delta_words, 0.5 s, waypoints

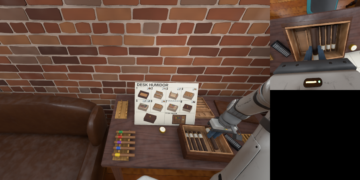R 425 596 325, -10 99 0, -99 -10 8, 19. Base. Camera 707, 0 64 77, 100 0 0

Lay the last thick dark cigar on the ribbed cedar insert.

R right 1 down 34 ccw 1 close 6 B500500500
